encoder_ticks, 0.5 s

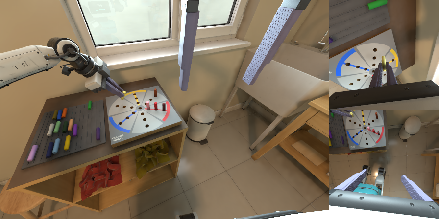R joints 148 35 -108 102 -42 98 -117, 342 -147 324, 0 0 -100, 0 -100 0, 128. L joints 94 34 -93 74 -81 62 -53, 640 127 97, 30 -37 -88, 95 3 31, 13. Torso joints 260. Base. Camera 150 -12 452, 70 -10 -71, -15 -99 0
3730,2447,816,3211,1574,3164,715,128,3116,2434,992,2885,1128,2758,1439,13,260,0,0,2048

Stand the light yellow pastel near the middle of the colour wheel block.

3730,2447,816,3211,1574,3164,716,128,3011,2470,1042,2944,1190,2570,1736,10,260,0,0,2048
